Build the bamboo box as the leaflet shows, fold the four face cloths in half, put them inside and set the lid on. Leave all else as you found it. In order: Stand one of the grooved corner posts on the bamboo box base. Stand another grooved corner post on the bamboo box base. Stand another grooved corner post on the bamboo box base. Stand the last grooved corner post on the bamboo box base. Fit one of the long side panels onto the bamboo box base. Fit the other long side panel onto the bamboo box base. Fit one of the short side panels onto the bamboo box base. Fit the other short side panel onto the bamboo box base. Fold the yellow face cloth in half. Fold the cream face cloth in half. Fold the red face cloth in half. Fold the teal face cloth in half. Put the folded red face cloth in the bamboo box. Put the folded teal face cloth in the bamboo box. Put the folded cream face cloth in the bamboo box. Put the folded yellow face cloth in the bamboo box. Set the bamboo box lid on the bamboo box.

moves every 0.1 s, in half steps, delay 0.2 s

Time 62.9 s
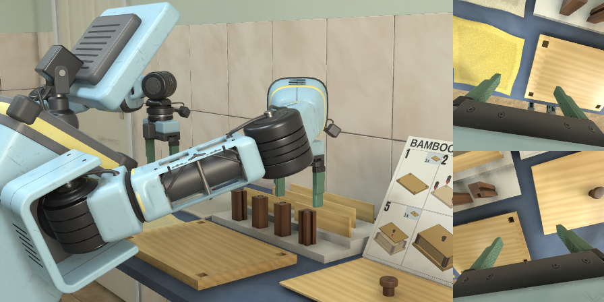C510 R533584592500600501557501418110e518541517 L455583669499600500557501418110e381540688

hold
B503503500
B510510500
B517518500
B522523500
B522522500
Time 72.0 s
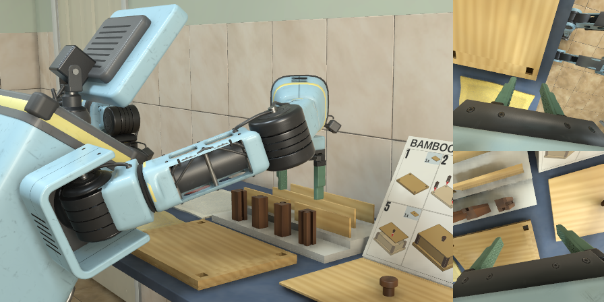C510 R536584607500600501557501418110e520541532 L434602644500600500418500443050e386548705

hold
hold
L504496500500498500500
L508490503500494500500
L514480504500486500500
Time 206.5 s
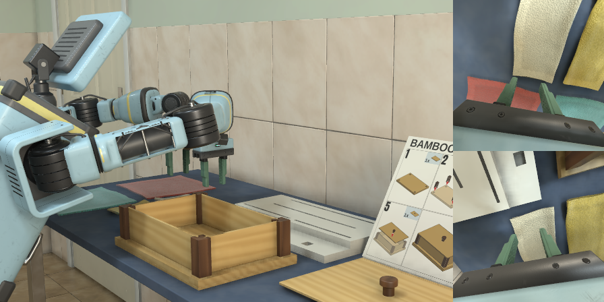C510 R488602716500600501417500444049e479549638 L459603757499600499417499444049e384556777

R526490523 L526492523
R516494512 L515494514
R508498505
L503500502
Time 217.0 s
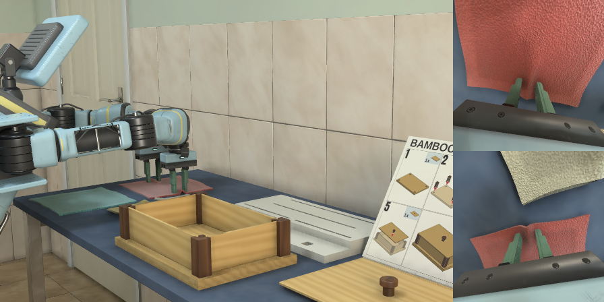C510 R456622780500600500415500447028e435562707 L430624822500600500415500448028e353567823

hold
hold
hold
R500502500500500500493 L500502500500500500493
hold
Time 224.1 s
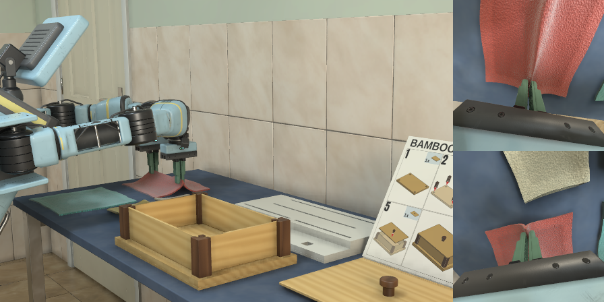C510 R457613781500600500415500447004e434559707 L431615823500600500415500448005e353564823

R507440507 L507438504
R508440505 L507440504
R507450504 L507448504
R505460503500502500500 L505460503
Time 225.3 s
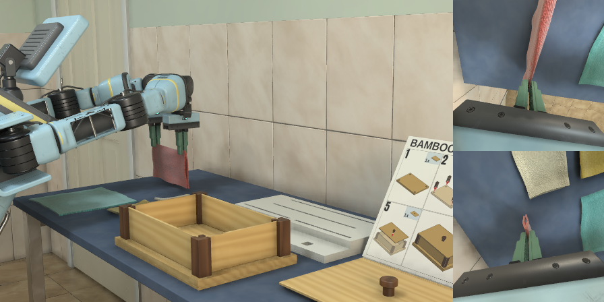C510 R459591783500600500415500448004e427548713 L433593825500600500415500448005e357552816

L500500500
hold
hold
hold
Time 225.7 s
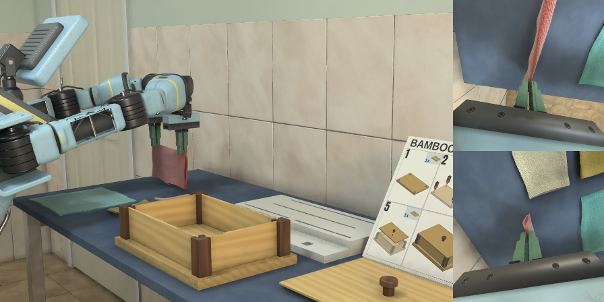C510 R459591783500600500415500448004e427548713 L433593825500600500415500448005e357552816

hold
hold
hold
hold
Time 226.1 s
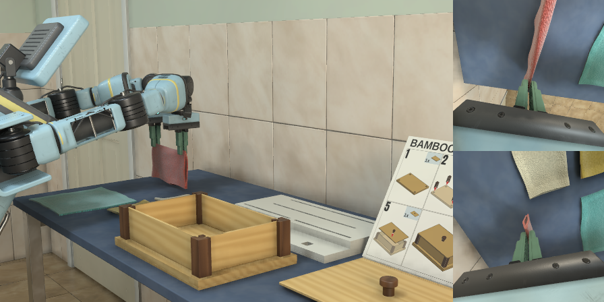C510 R459591783500600500415500448004e427548713 L433593825500600500415500448005e357552816

hold
hold
hold
hold
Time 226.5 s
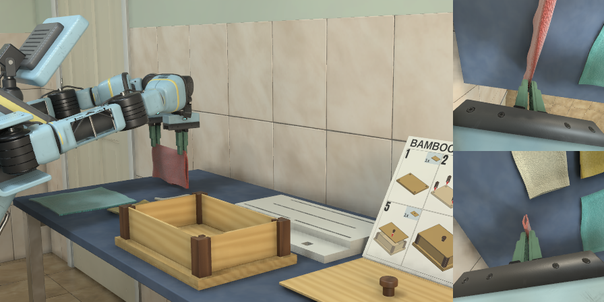C510 R459591783500600500415500448004e427548713 L433593825500600500415500448005e357552816

hold
hold
hold
hold
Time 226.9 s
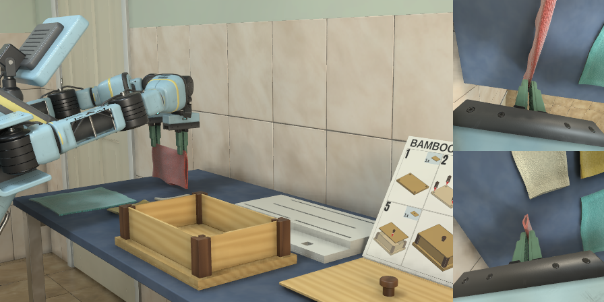C510 R459591783500600500415500448004e427548713 L433593825500600500415500448005e357552816

hold
hold
hold
hold
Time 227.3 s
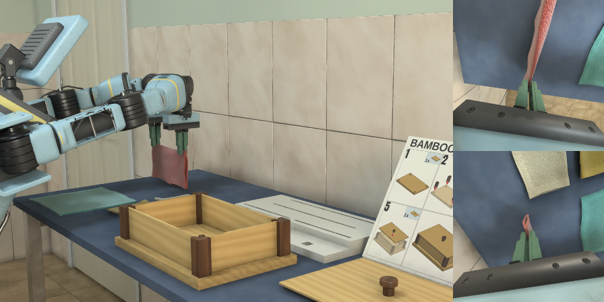C510 R459591783500600500415500448004e427548713 L433593825500600500415500448005e357552816

hold
hold
hold
hold
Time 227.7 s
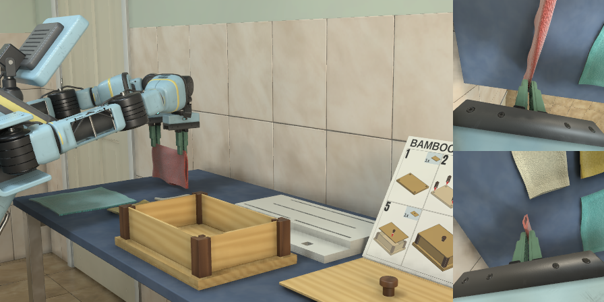C510 R459591783500600500415500448004e427548713 L433593825500600500415500448005e357552816

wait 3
R497502498 L497502498
R493506493 L492506495
R486512489500498500500 L484514488500498500500e480500525
R479520485 L476520482
R470528479 L467526477500498500500
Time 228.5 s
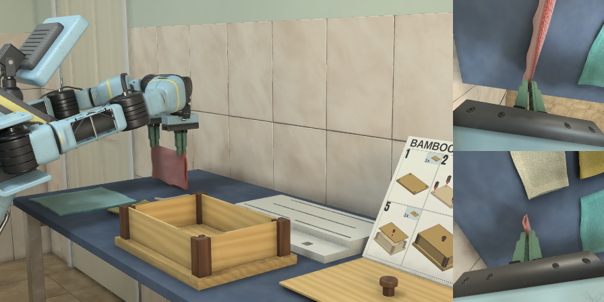C510 R458592782500600500415500448004e429548712 L432594824500600500415500448005e356553818

R464534475500498500500 L462534474500498500500
R463538472499496502500 L461538471
R465540473 L461542471499498502500
R466540474500498500500 L462542474499496502500
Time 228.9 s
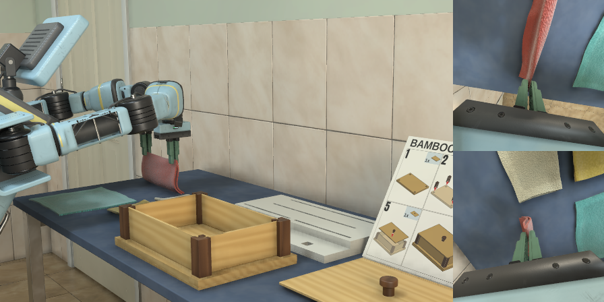C510 R451599777501600500416501446004e436550703 L424600819501600501416501446005e349555826

R465542476500498500500e518508471 L462542474e472514523
R464542475499496502500 L460542473500498500500
R464540475 L461542471500498500500
R466542474500498500500 L463542472499498502500
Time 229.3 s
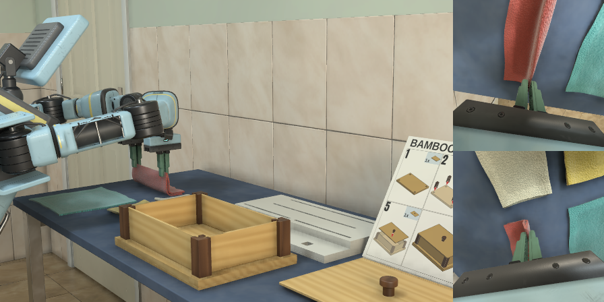C510 R444608771500600500416500445004e440552695 L416609813500600501417501445005e342560832

R468540476500498500500 L464540475499498502500
R470534479 L469536478
R476526485500498500500 L476526482500498500500
R486518489 L483518489
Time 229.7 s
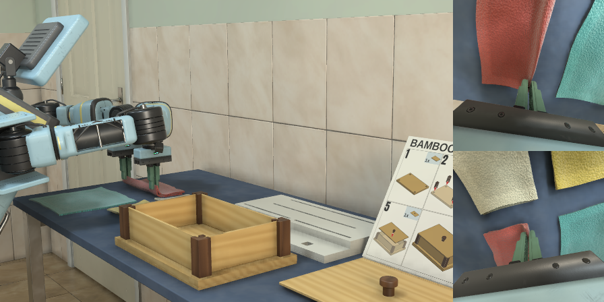C510 R436617766500600500417500444004e443556690 L408618807500600500418500443005e337564835

R493510493499498502500 L490510494
R495506497 L495506497
R498502499
hold
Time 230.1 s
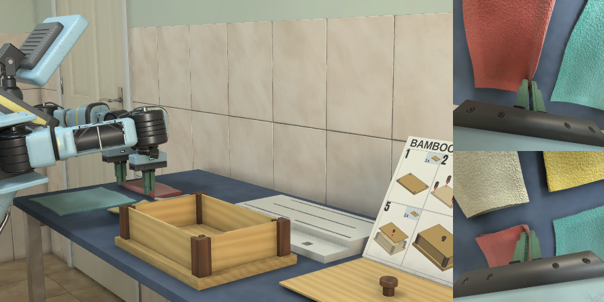C510 R433620764500600500418500443004e444557688 L405622804500600501418501443005e334567837

hold
R500502500500500500523 L500500500500500500522
hold
hold
R500498500
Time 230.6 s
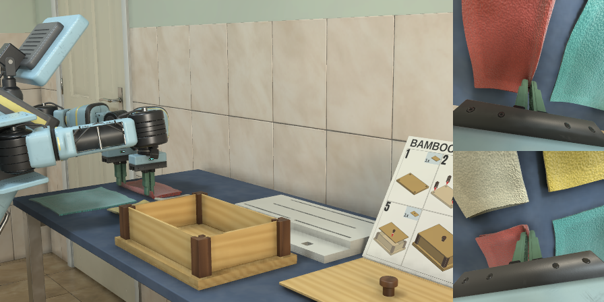C510 R433620764500600500418500443010e444557688 L405622804500600501418501443005e334567837

hold
hold
R500500500
hold
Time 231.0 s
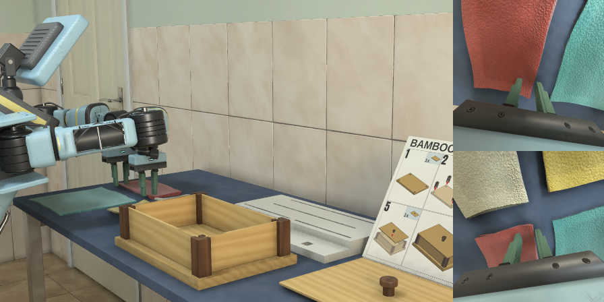C510 R433620764500600500418500443027e444557688 L405622804500600501418500443027e334567837

hold
R498492499 L498492499
R498484499500500500503 L497484498500500500504
R495468497 L495468497
R489456491500500500505 L490456494500500500504
R474448481 L472448480e487468506
R455452470500500500504e501464479 L453452469499498502504e490480505
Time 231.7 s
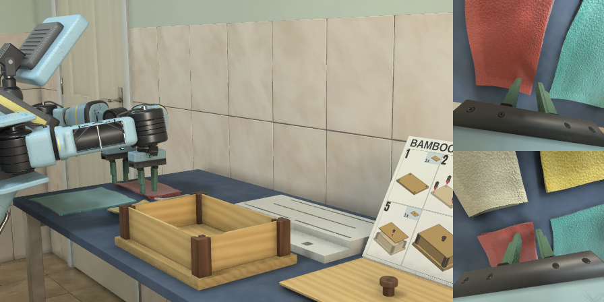C510 R433616764500600500418500443030e444556688 L404618804500600501418500443031e334565837

R438466459 L438466459e470484514
R432484453500500500503 L429484456500500500503e468484513
R431492452 L430492454e468486513
R431492452499500502504 L428494453499500502504
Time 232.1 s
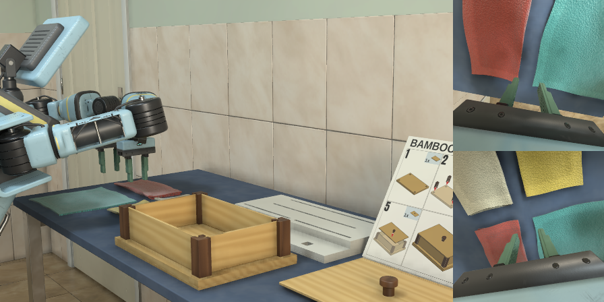C510 R423607757500600500418500442039e444549683 L395609798500600500418500442040e330561839

R431492452 L428492453
R432492453 L430492454
R441494459 L439494462
R455494470500500500503 L452496470499500502503
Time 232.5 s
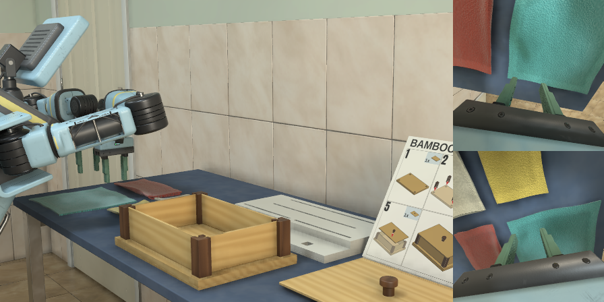C510 R408605747500600500418500443046e444546679 L379606788500600500418501442047e324558841

R469498481 L470496479
R481498488 L484498488
R492498495 L492500495
R498500499 L498500499500500500500
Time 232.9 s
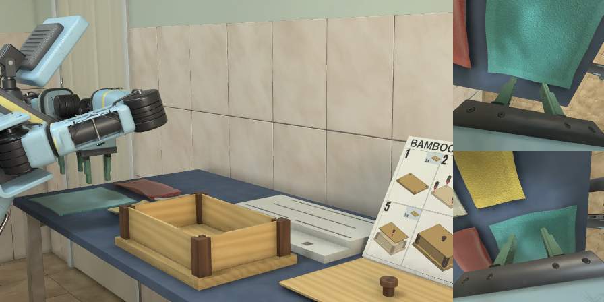C510 R398604740500600500418501443049e444544678 L368605781500600500418500442050e322558842

L500500500
hold
R500504500 L500504500
R500530500e502510504 L501530498
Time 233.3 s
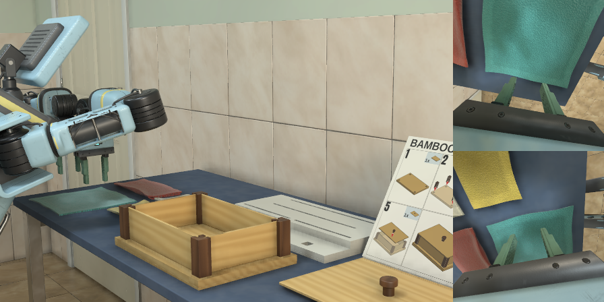C510 R397604739500600500418500442049e444544678 L367605780500600500418500442050e321558842

R498558499500498500500e505524508 L502558497
R499570497e505536510 L502570497
R499568497e506538509 L499566497
R500548500e502522508 L499546497
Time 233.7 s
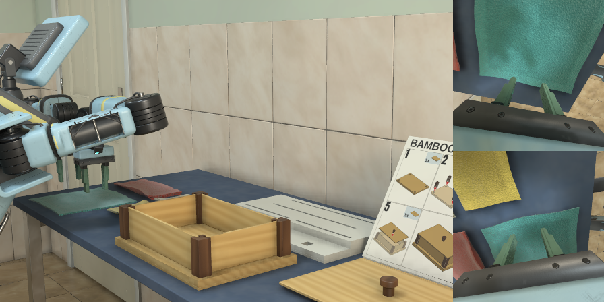C510 R396612739500600500419500442049e444547679 L368614780500600500418500442050e322561842

R500528500e502514504 L500528500
R500514500 L500514500
R500510500 L500508500
L500506500
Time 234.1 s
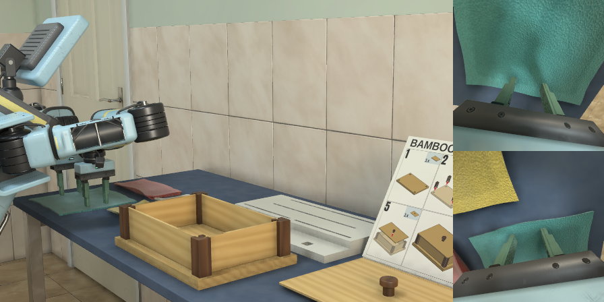C510 R396621739500600500419500442049e445552681 L368623780500600500418500442050e322567842

hold
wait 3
R500502500500500500492 L500502500500500500492
hold
hold
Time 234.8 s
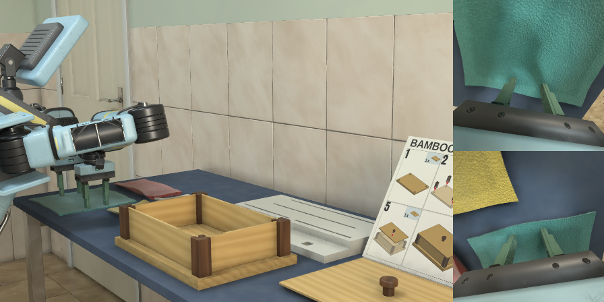C510 R397622739500600500419500442049e445553681 L368623780500600500418500442050e322568842

hold
hold
hold
R500500500500500500493 L500502500500500500492
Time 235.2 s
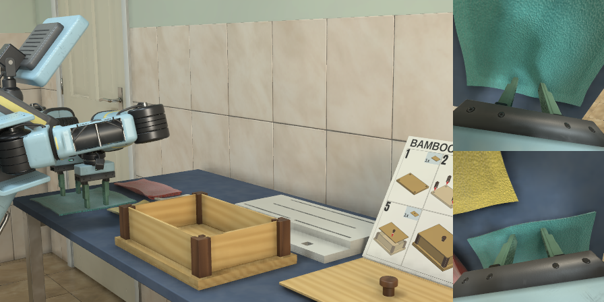C510 R396622739500600500419500442044e445553681 L368623780500600500418500442042e322568842

hold
hold
hold
R500502500500500500492 L500502500500500500493
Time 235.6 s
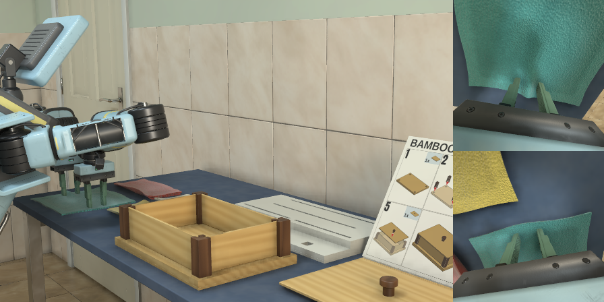C510 R396622739500600500419500442035e445553681 L368623780500600500418501442035e322568842

hold
hold
hold
R500502500500500500493 L500502500499500502492
hold
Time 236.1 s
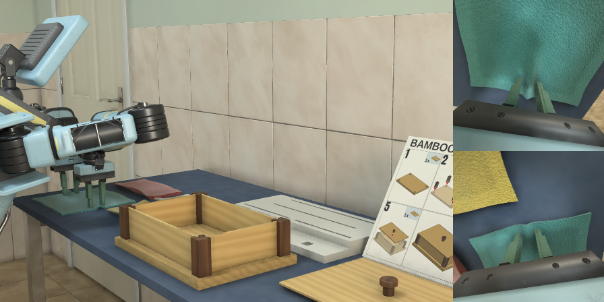C510 R396622739500600500419500442027e445553681 L368623780500600500418501442028e322568842

hold
hold
R500500500500500500492 L500502500500500500493
hold
hold
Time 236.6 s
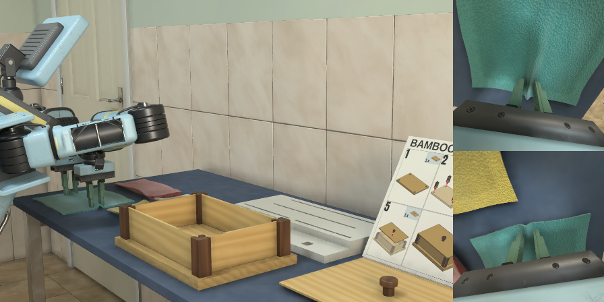C510 R396622739500600500419500442021e445553681 L368623780500600500418500442021e322568842

hold
R503502499500500500493 L500502500500500500493
R503502499500500500493 L500502500500500500493
R500502500
hold
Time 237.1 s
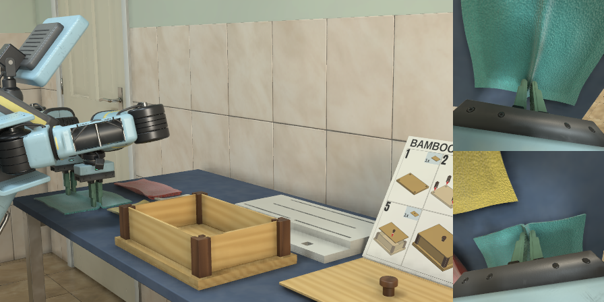C510 R396622739500600500419500442005e445553681 L368623780500600500418500442006e322568842

hold
R500502500500500500490
hold
hold
hold
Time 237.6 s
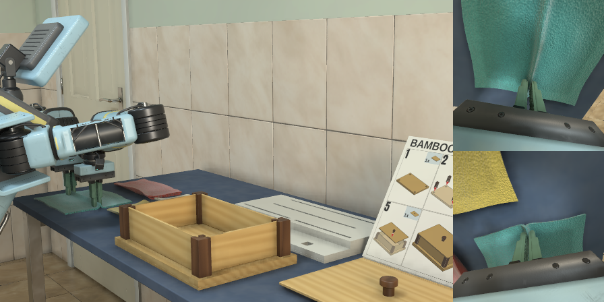C510 R396622739500600500419500442004e445553681 L368623780500600500418500442006e322568842

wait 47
R500496500 L498498499
R498488499 L498490499
R498476499 L498478499
R497464498 L497464498
R496452495 L495450497e501466498
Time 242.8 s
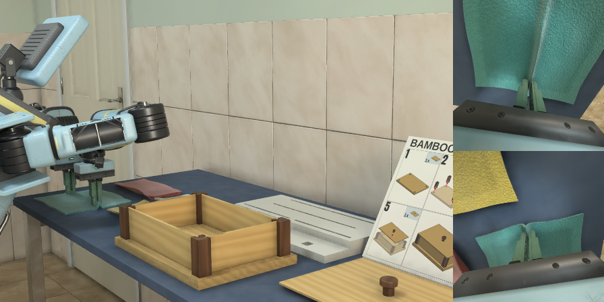C510 R396620739500600500419500442004e445553681 L367622779500600500418500442006e322567842

R494442494 L493442496e497460501
R492438495 L490438494e500462496
R488438493 L486440492e500464496
R487440490e495484497 L485440491e499462494
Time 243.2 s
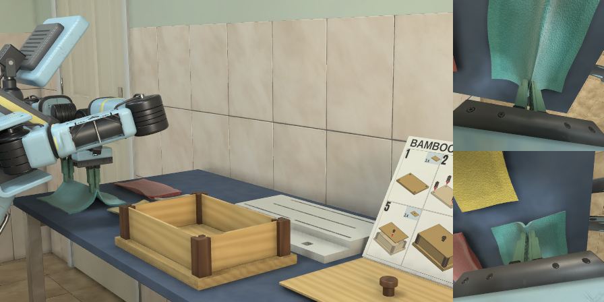C510 R395609738500600501419501442004e445547679 L366610779500600500418500442006e322561842

R487442490e492466490 L486440489
R489452491e486456492 L489450491
R490460494 L490462494
R493474496 L493476496
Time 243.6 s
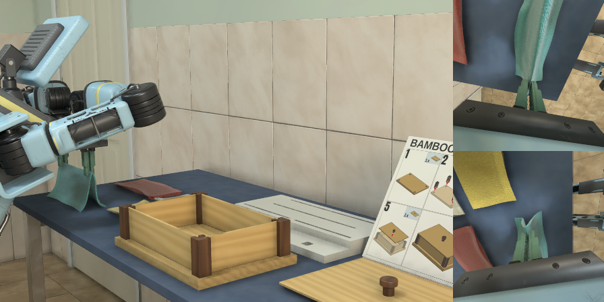C510 R392596736500600501419501442004e443540677 L363597776500600500418500442006e322553841

R497484498 L497486498
L498494499
R500498500 L500498500
hold
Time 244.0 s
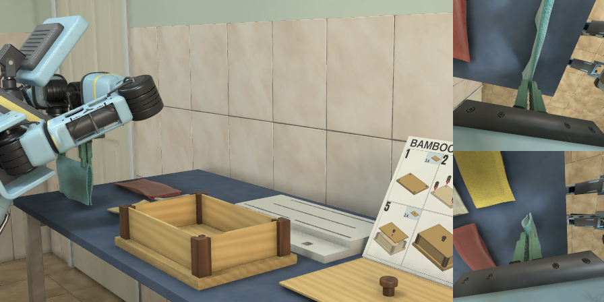C510 R391591735500600500419500442004e441536677 L362592776500600500418500442006e322549841

hold
hold
hold
hold
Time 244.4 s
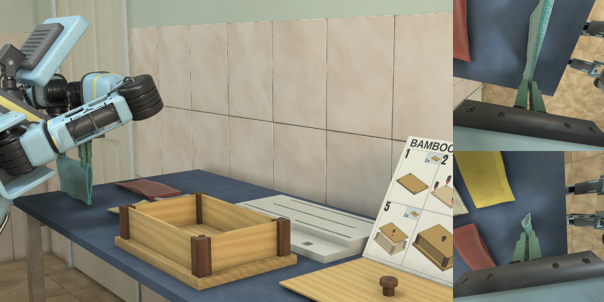C510 R391591735500600500419500442004e441536677 L362592776500600500418500442006e322549840

hold
hold
hold
hold
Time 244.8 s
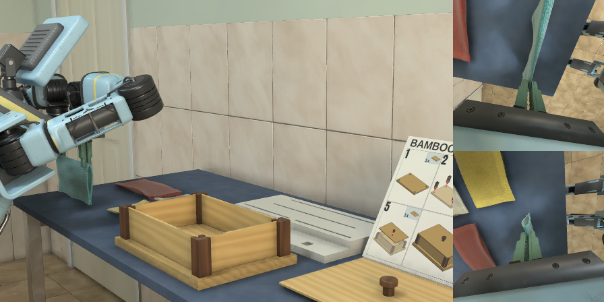C510 R391591735500600500419500442004e441536677 L362592776500600500418500442006e322549840

hold
hold
hold
hold
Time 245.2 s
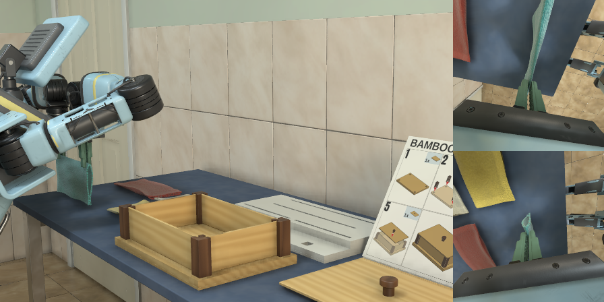C510 R391591735500600500419500442004e441536677 L362592776500600500418500442006e322549840

hold
hold
hold
hold
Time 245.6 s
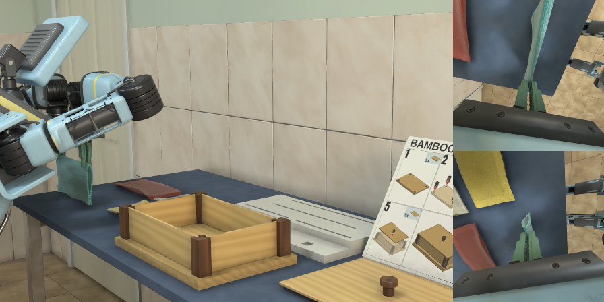C510 R391591735500600500419500442004e441536676 L362592776500600500418500442006e322549840

hold
hold
hold
hold
